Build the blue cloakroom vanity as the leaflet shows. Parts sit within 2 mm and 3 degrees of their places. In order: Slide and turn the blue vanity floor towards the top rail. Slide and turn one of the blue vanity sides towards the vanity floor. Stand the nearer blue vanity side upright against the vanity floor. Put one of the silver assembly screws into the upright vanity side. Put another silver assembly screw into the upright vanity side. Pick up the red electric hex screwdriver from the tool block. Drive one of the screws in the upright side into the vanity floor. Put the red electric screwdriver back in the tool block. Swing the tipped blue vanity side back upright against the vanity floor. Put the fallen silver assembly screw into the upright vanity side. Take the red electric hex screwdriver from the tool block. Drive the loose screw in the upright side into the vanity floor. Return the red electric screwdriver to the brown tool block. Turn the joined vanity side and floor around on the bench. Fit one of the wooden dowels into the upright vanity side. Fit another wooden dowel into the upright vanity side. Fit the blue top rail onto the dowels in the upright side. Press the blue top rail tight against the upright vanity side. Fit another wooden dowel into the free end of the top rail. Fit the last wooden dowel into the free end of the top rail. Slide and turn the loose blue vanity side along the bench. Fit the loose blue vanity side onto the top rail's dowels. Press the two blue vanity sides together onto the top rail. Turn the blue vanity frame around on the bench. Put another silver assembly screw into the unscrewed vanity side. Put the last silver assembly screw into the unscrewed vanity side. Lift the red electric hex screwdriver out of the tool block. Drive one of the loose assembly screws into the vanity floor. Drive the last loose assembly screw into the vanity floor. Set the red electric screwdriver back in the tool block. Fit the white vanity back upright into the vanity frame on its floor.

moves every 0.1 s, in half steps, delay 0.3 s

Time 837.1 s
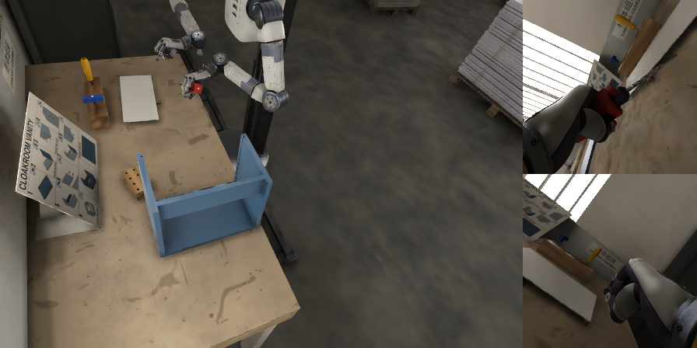C550 R413726605438571466438429466000t521544580i517548624m506543574r490540566l478539560e419685699 L452734553476573437583549526001t513464621i520444623m505453621r488450620l473417609e552716541

L412462477476530499500
L412460477475528497500
L411456479472526494500
L409454480473526491500e429476460
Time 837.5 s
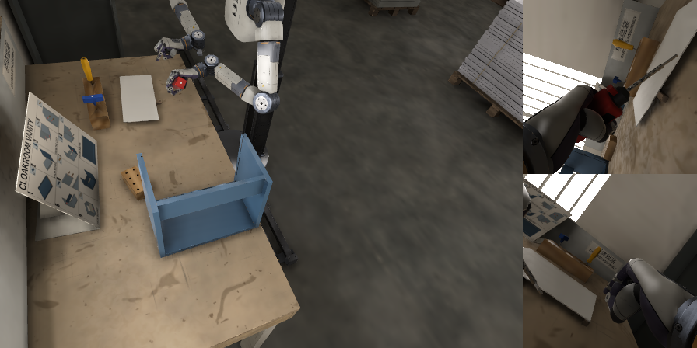C550 R413726605438571466438429466000t521544580i517548624m506543574r490540566l478539560e419685699 L434727548462562431585552499001t513464621i520444623m505453621r488450620l473417609e541713532

L407454481472524489500e424470458
L406452482472524489500e422466462
L404452483471522488500e420462468
L407454483471522488500
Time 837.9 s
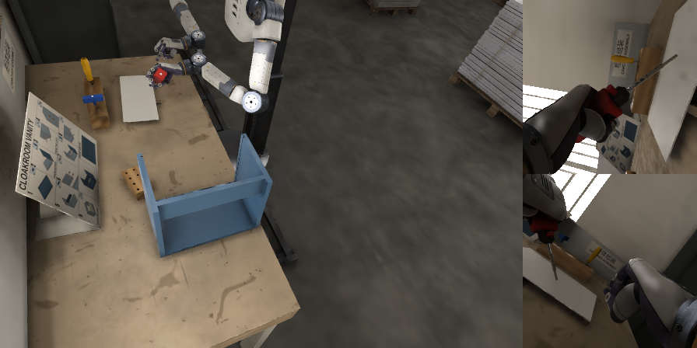C550 R413726605438571466438429466000t521544580i517548624m506544574r490540566l478539560e419685699 L415718544452550428586545474001t513464621i520444623m505453621r488450620l473417609e527709524

L407454483472522489500
L408458482473524491500
L407458481472526494500
L409462480471526495500
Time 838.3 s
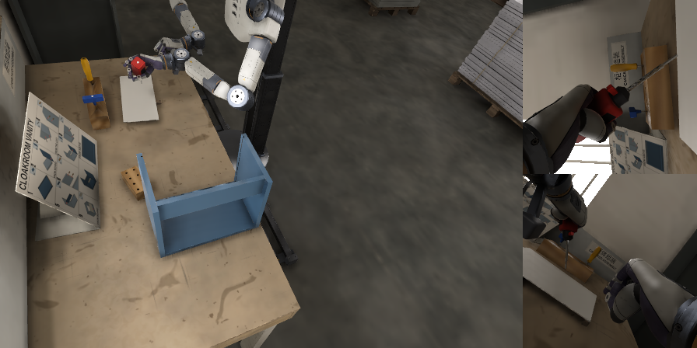C550 R413726605438571466438429467000t521544580i517548624m506543574r490540566l478539560e419685699 L396709540445538426583530453001t513464621i520444623m505453621r488450620l473417609e511701519

L409462480472526497500e439444482
L409464480471526499500e440442484
L411464479472526501500t501475490i500513495l500502500
L412468477472526501500
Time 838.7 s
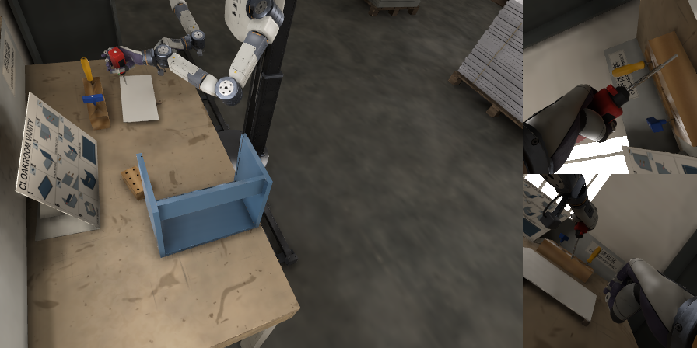C550 R413726605438571466438429466000t521544580i517548624m506543574r490540566l478539560e419685699 L376701537433525430574516435001t513464621i520444623m505453621r488450620l473417609e499691515

L415470478472524501500
L423478480475522502500
L444496486482518502500i499511496r500502499l500502500
L466514491488512500500
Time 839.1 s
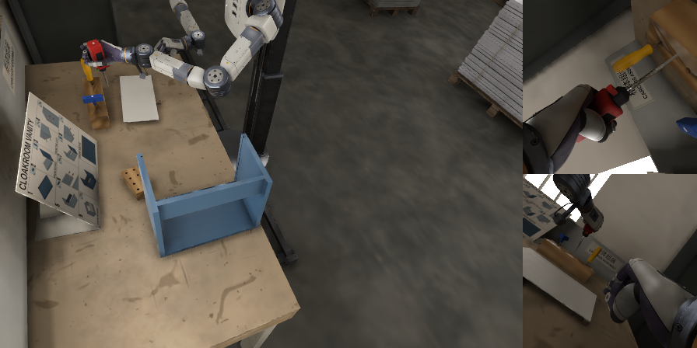C550 R413726605438571466438429466000t521544580i517548624m506543574r490540566l478539560e419685699 L358694532422511438562502422000t513464621i522445623m505453621r488450620l473418609e487681514

L486526497
L497522499
L501516502
L501504502
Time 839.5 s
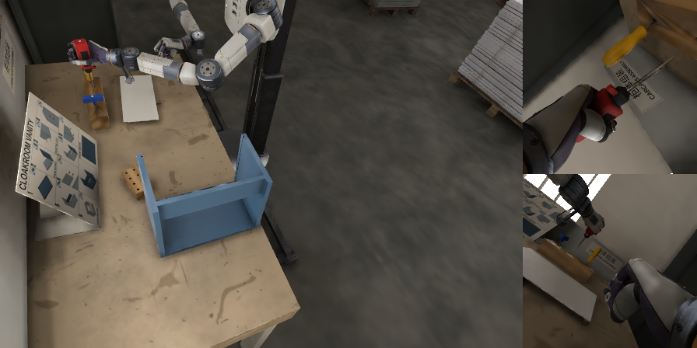C550 R413726605438571466438429466000t521544580i517548624m506543574r490540566l478539560e419685699 L349694530417504445555494417000t513464621i522445623m505453621r488450620l473419609e482681519

hold
hold
hold
L503504501
L501508502
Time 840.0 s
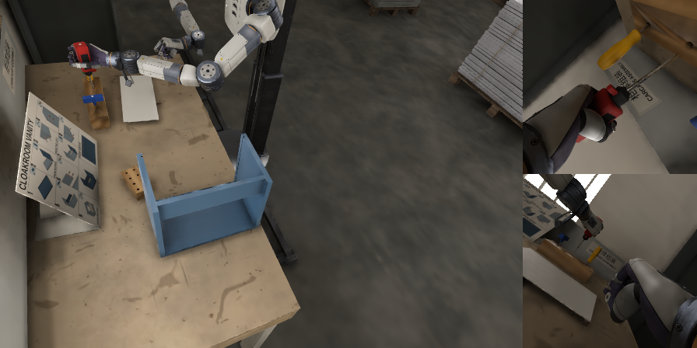C550 R413726605438571466438429466000t521544580i517548624m506543574r490540566l478539560e419685699 L349697531417504445555494417000t513464621i522445623m505453621r488450620l473420609e482682520

L501514502
L501516502
L501518502
L501516502
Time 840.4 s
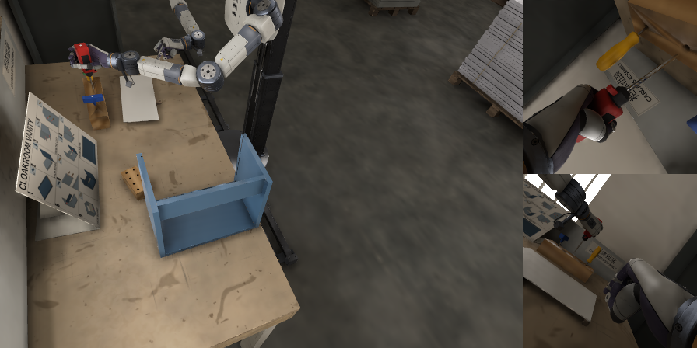C550 R413726605438571466438429466000t521544580i517548624m506543574r490540566l478539560e419685699 L349698531417504445555494417000t513464621i522445623m505453621r488450620l473420609e483684521

L501514502
L501512502l501501500
L500510500
L502512499
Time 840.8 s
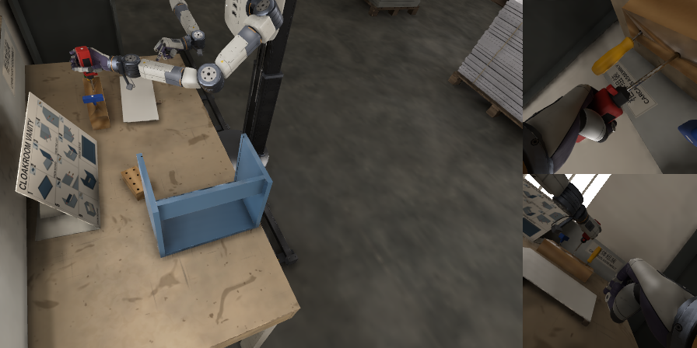C550 R413726605438571466438429466000t521544580i517548624m506544574r490540566l478539560e419685699 L350702531417504445555494417000t513464621i522445623m505453621r488450620l473420609e483687523

hold
hold
Lt503474489
hold
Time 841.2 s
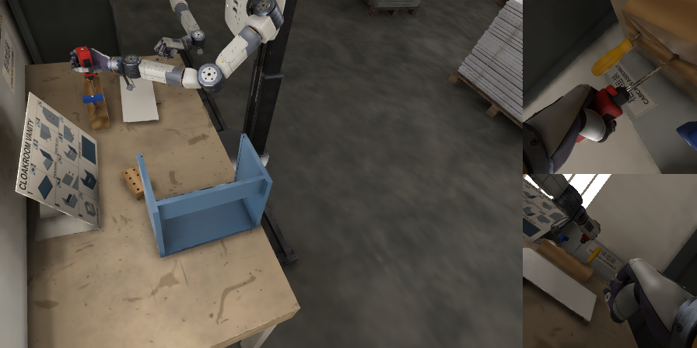C550 R413726605438570466438429467000t521544580i517548624m506543574r490540566l478539560e419685699 L350702531417504445555495417000t512464621i522445623m505453621r488450620l473420609e483688524

L501512497499500498500
L501512497
hold
hold
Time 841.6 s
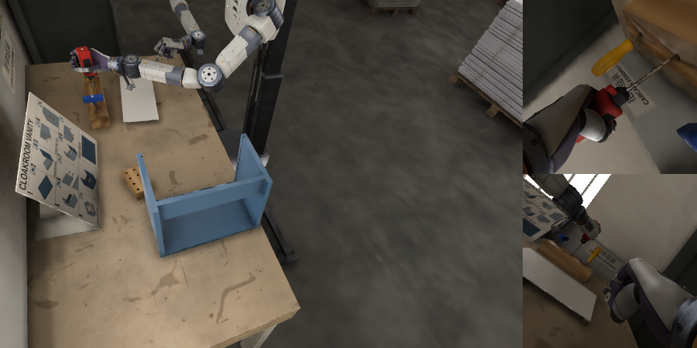C550 R413726605438570466438429467000t521544580i517548624m506544574r490540566l478539560e419685699 L350702531417505445555495416000t513464621i522444623m505453621r488450620l473420609e483687524

hold
hold
Lt503475489l499502501
hold
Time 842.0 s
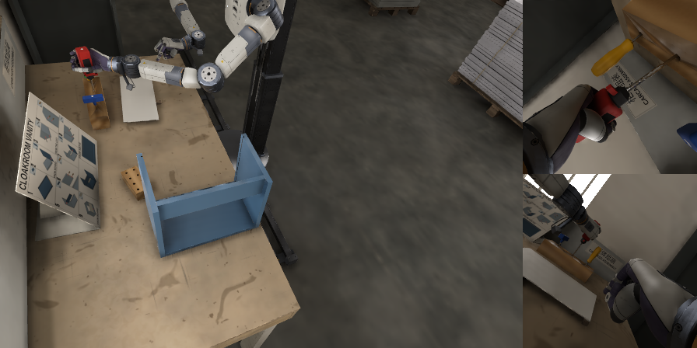C550 R413726605438570466438429467000t521544580i517548624m506543574r490540566l478539560e419685699 L349702531417505445555495416000t513464621i522444623m505453621r488450620l473420609e483687524

L501506497
L499500498l501500500
L499496498
L499494498
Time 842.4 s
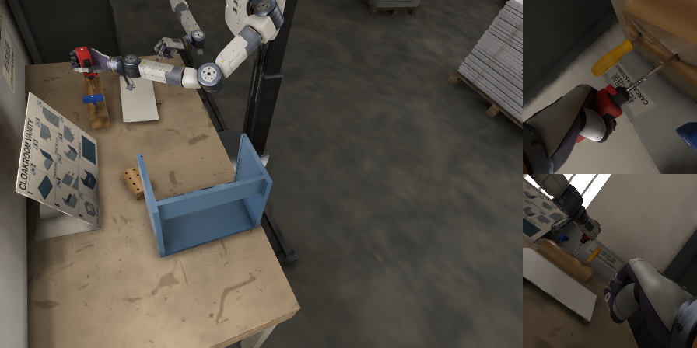C550 R413726605438570466438429467000t521544580i517548624m506543574r490540566l478539560e419685699 L350702531417505445555494417000t513464621i522445623m505453621r488450620l472420609e483687523

L500494496
L498494497
L499502498
L500508500
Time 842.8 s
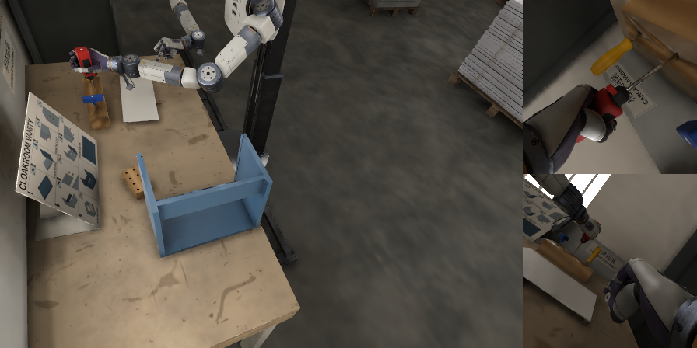C550 R413726605438571466438429466000t521544580i517548624m506543574r490540566l478539560e419685699 L349701530417505445555494417000t514464621i522444623m505453621r488450620l473419609e483686522

L500512500
L500512500
hold
hold
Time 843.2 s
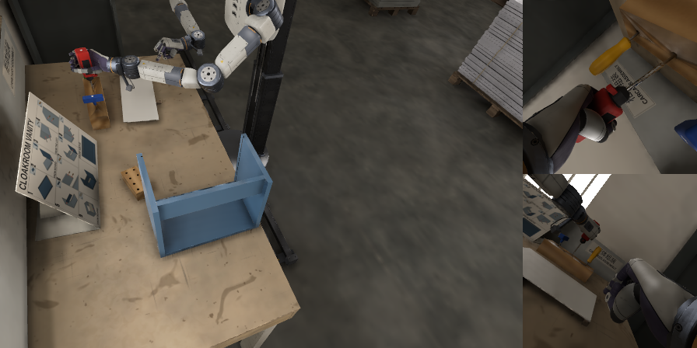C550 R413726605438571466438429466000t521544580i517548624m506543574r490540566l478539560e419685699 L349703530417504445555494417000t514464621i522444623m505453621r488450620l473419609e483688524

hold
hold
hold
hold
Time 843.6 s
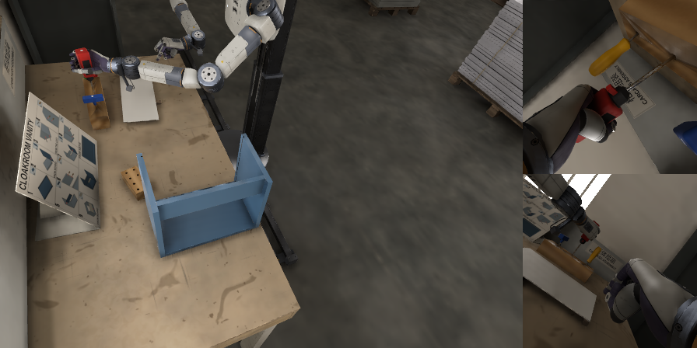C550 R413726605438570466438429467000t521544580i517548624m506543574r490540566l478539560e419685699 L349703530417504445555494417000t513464621i522445623m505453621r488450620l473419609e482688524

hold
L500508500
hold
hold
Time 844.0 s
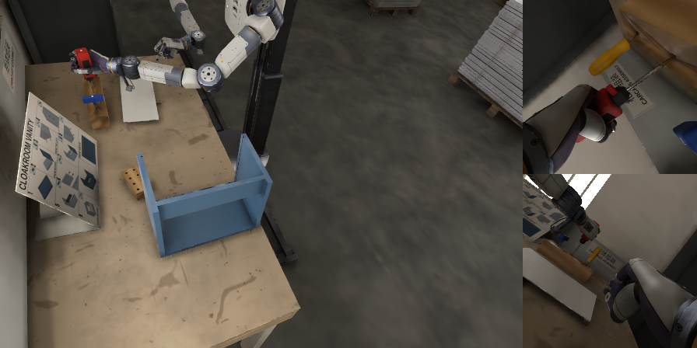C550 R413726605438571466438429466000t521544580i517548624m506543574r490540566l478539560e419685699 L349703530417505445555494417000t513464621i522445623m505453621r488450620l473419609e482688524

hold
hold
hold
hold
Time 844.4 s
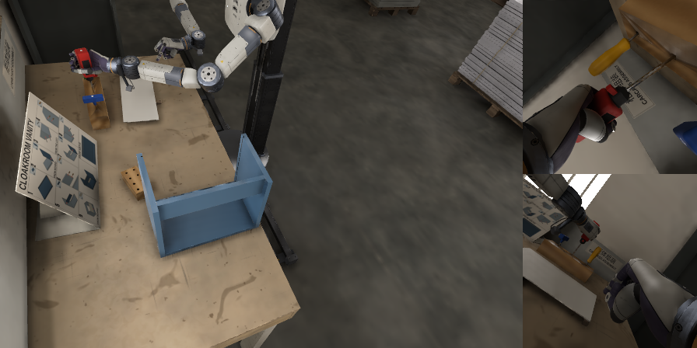C550 R413726605438571466438429467000t521544580i517548624m506543574r490540566l478539560e419685699 L349703530417505445555494417000t513464621i522445623m505453621r488450620l473419609e482687524

hold
hold
hold
hold
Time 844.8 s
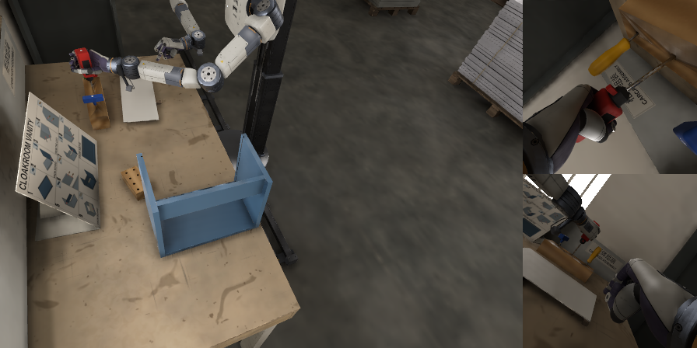C550 R413726605438571466438429467000t521544580i517548624m506543574r490540566l478539560e419685699 L349703530417505445555494417000t513464621i522445623m505453621r488450620l473419609e482687524

hold
hold
hold
hold
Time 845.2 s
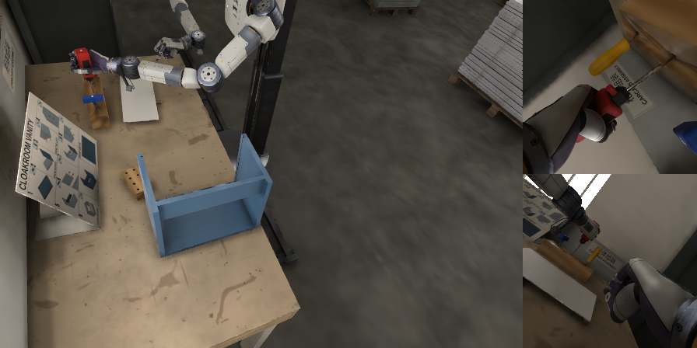C550 R413726605438571466438429467000t521544580i517548624m506543574r490540566l478539560e419685699 L349703530417505445555494417000t513464621i522445623m505453621r488450620l473419609e482687524

hold
hold
hold
hold
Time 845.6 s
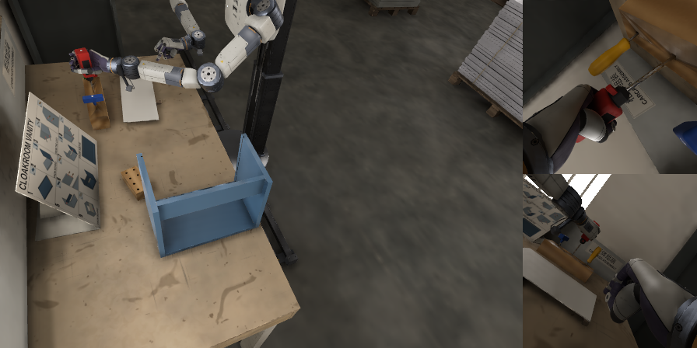C550 R413726605438571466438429467000t521544580i517548624m506543574r490540566l478539560e419685699 L349703530417505445555494417000t513464621i522445623m505453621r488450620l473419609e482687524

hold
hold
hold
hold
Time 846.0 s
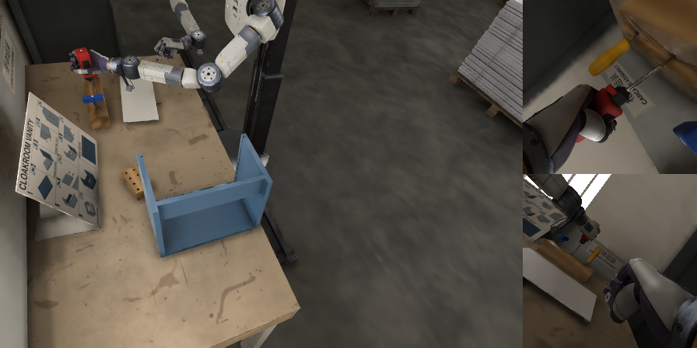C550 R413726605438571466438429467000t521544580i517548624m506544574r490540566l478539560e419685699 L349703530417505445555494417000t513464621i522445623m505453621r488450620l473419609e482687524

hold
hold
hold
hold
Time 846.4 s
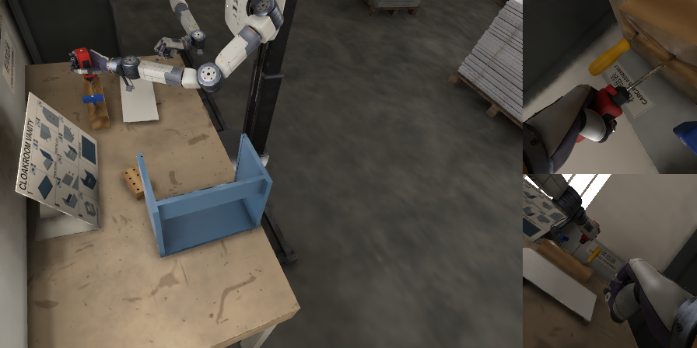C550 R413726605438571466438429467000t521544580i517548624m506543574r490540566l478539560e419685699 L349703530417505445555494417000t513464621i522445623m505453621r488450620l473419609e482687524

hold
hold
hold
Li498510497r500503499
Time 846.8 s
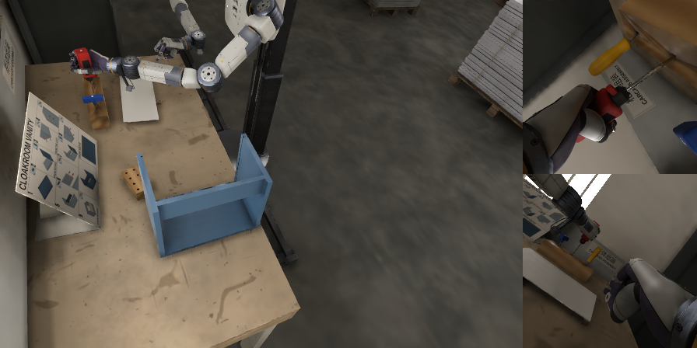C550 R413726605438571466438429467000t521544580i517548624m506543574r490540566l478539560e419685699 L349703530417505445555494417000t513464621i522445623m505453621r488450620l473419609e482687524

hold
hold
hold
Lt503475490i500512496l501500500
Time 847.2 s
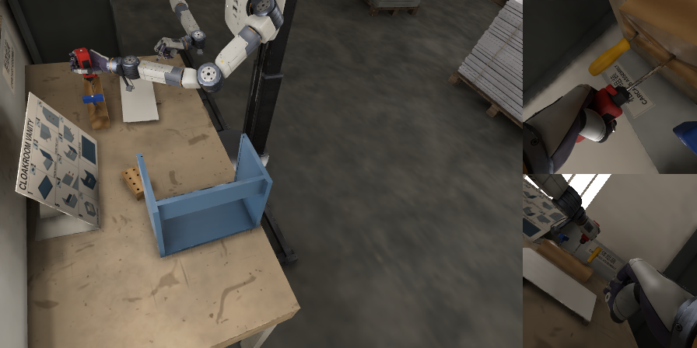C550 R413726605438571466438429466000t521544580i517548624m506543574r490540566l478539560e419685699 L349703530417505445555494417000t513464621i521444623m505453621r488450620l473419609e482687524

hold
hold
hold
hold
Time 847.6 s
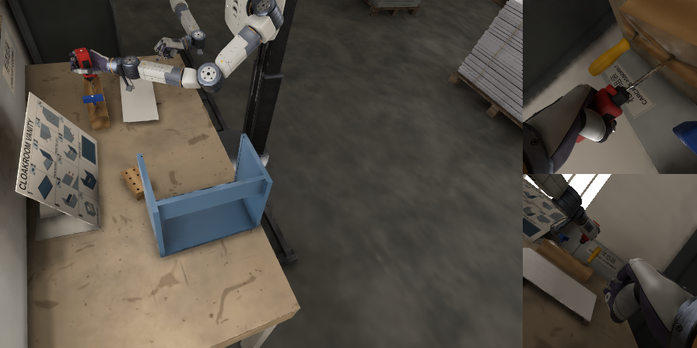C550 R413726605438571466438429467000t521544580i517548624m506543574r490540566l478539560e419685699 L349703530417505445555494417000t513464621i522444623m505453621r488450620l473419609e482687524

hold
hold
hold
hold
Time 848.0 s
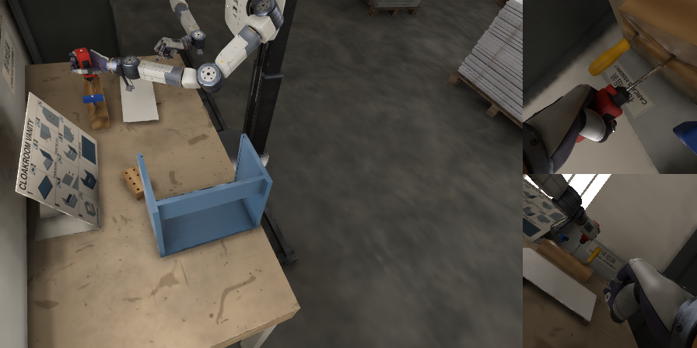C550 R413726605438571466438429467000t521544580i517548624m506543574r490540566l478539560e419685699 L349703530417505445555494417000t513464621i522444623m505453621r488450620l473419609e482687524

hold
L501506502
Ll499500500
hold
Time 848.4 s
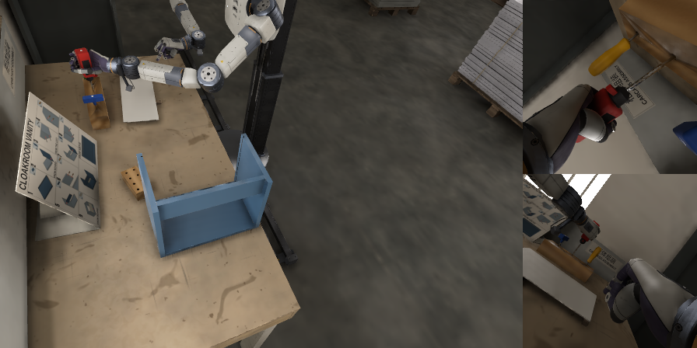C550 R413726605438571466438429467000t521544580i517548624m506543574r490540566l478539560e419685699 L349703530417505445555494417000t513464621i522444623m505453621r488450620l473419609e482687524

L501508502
hold
L501510502l501502500
hold
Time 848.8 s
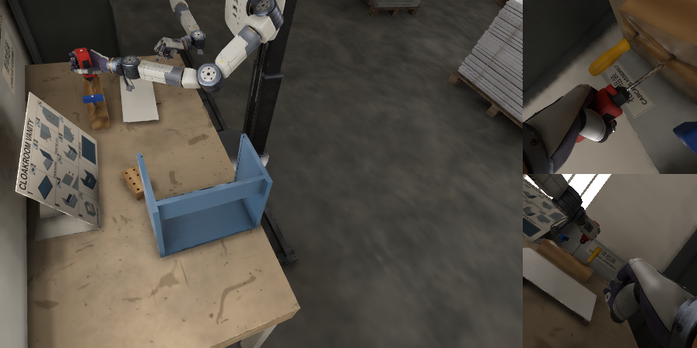C550 R413726605438571466438429466000t521544580i517548624m506543574r490540566l478539560e419685699 L349703530417505445555494417000t513464621i522444623m505453621r488450620l472418609e482687524

hold
hold
L502512499
hold
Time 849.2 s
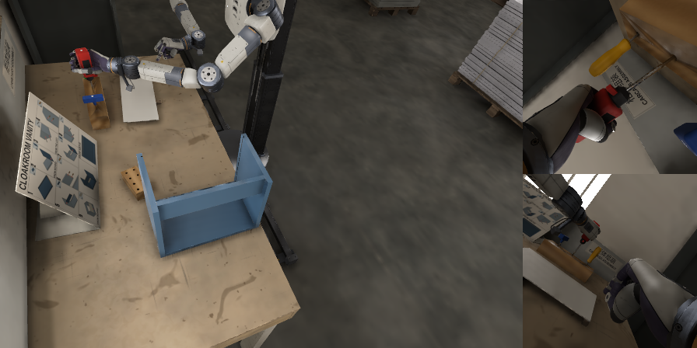C550 R413726605438570466438429467000t521544580i517548624m506543574r490540566l478539560e419685699 L349703531417505445555494417000t513464621i522444623m505453621r488450620l473419609e482688524

hold
hold
hold
hold
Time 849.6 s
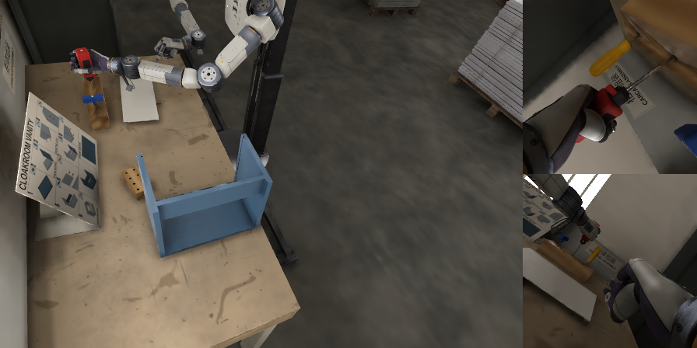C550 R413726605438570466438429467000t521544580i517548624m506544574r490540566l478539560e419685699 L349703531417505445555495417000t513464621i522444623m505453621r488451620l473420609e482688525

hold
hold
hold
hold
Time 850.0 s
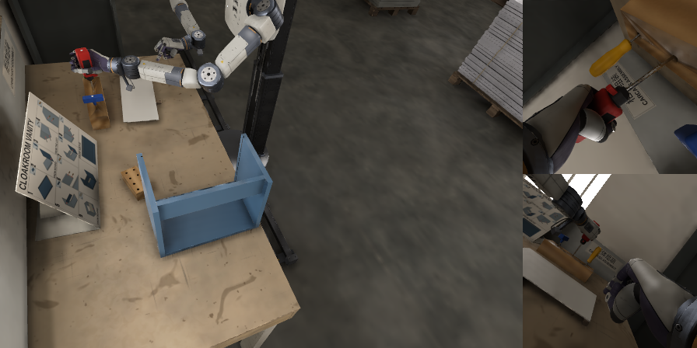C550 R413726605438570466438429467000t521544580i517548624m506543574r490540566l478539560e419685699 L349703531417505445555495417000t513464621i522444623m505453621r488451620l473420609e482688525

hold
hold
hold
hold
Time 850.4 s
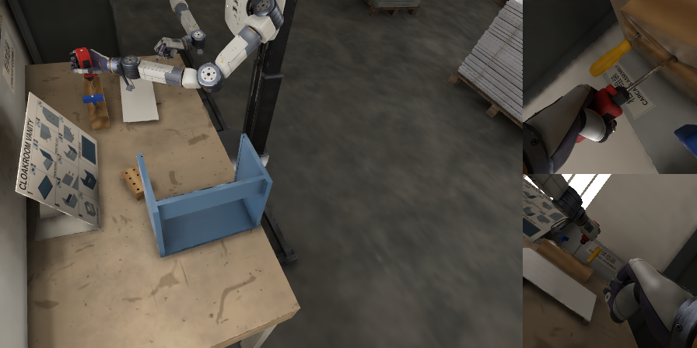C550 R413726605438570466438429467000t521544580i517548624m506543574r490540566l478539560e419685699 L349703531417505445555495417000t513464621i522444623m505453621r488451620l473420609e482688525

hold
hold
hold
hold
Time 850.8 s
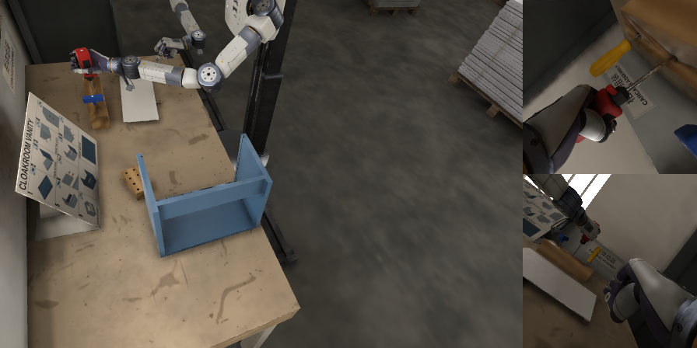C550 R413726605438570466438429467000t521544580i517548624m506543574r490540566l478539560e419685699 L349703531417505445555495417000t513464621i522444623m505453621r488451620l473420609e482688525

hold
Li498513495
hold
hold
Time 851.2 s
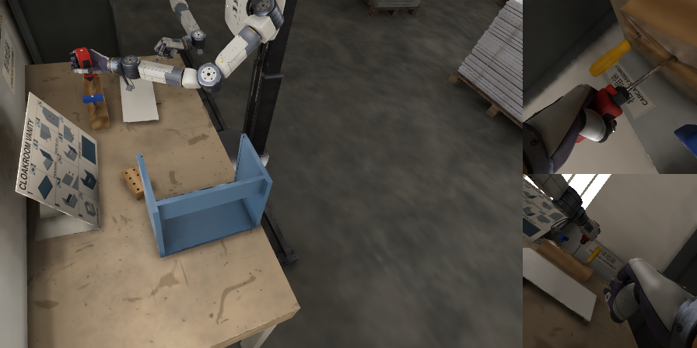C550 R413726605438570466438429467000t521544580i517548624m506543574r490540566l478539560e419685699 L349703531417505445555495417000t513464621i522444623m505453621r488451620l473420609e482688525

hold
hold
L501508497
hold
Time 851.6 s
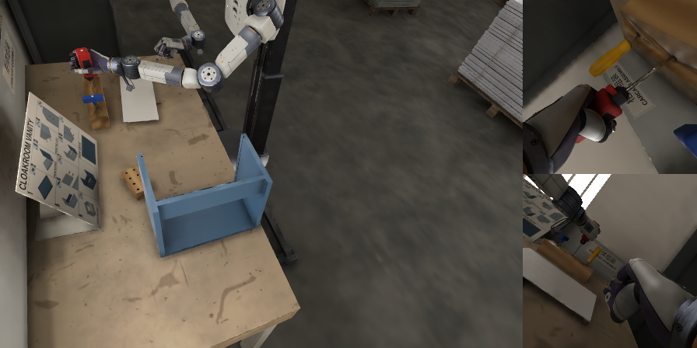C550 R413726605438570466438429467000t521544580i517548624m506543574r490540566l478539560e419685699 L349703531417505445555495417000t513464621i520444623m504453621r488451620l473420609e482688524

L499506498
L499504498
hold
L499504498i500512496l499501500
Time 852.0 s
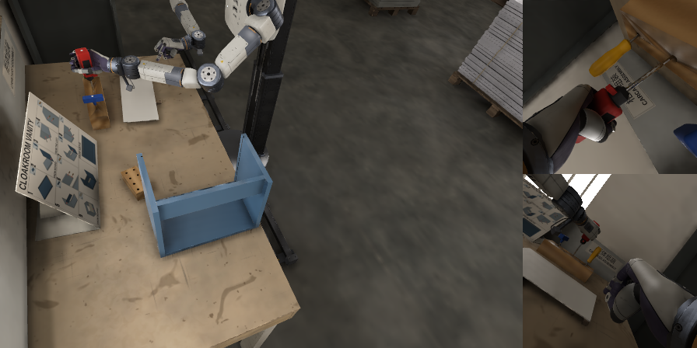C550 R413726605438571466438429467000t521544580i517548624m506543574r490540566l478539560e419685699 L349703531417505445555495417000t513464621i520444623m504453621r488451620l473420609e482688524

L499504498
L497504499
L499506498
hold
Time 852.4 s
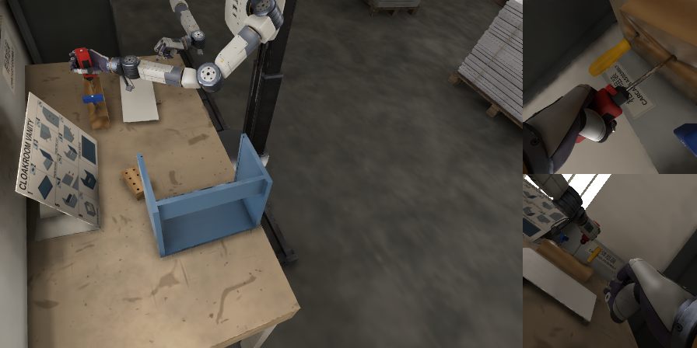C550 R413726605438571466438429466000t521544580i517548624m506544574r490540566l478539560e419685699 L349703531417505445555495417000t513464621i521444623m504453621r488451620l472420609e482687524

L500498500l501501500
L500498500
L500500500
hold
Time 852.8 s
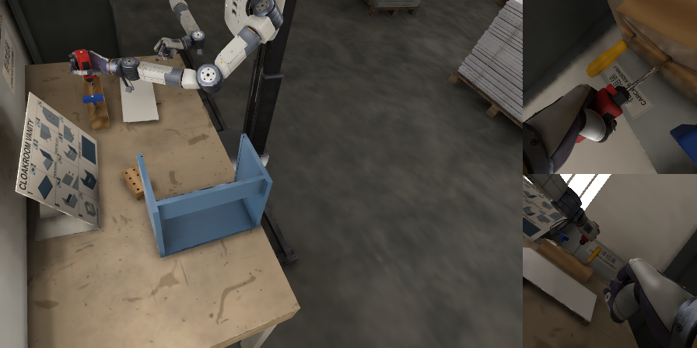C550 R413726605438571466438429466000t521544580i517548624m506544574r490540566l478539560e419685699 L348704530417504445555494417000t513464621i521444623m505453621r488451620l472421609e482689525

hold
hold
hold
hold
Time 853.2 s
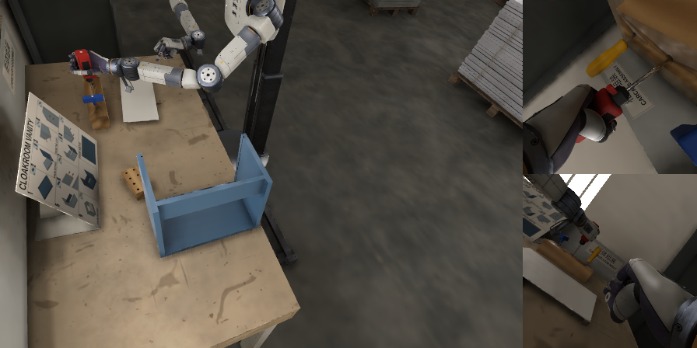C550 R413726605438571466438429466000t521544580i517548624m506544574r490540566l478539560e419685699 L348704530417504445555494417000t513464621i521444623m505453621r488451620l473421609e482689526

Lt501475489
L500498500
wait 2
L500510500
L500524500
L501532502
L501532502
L500530500
L502540499
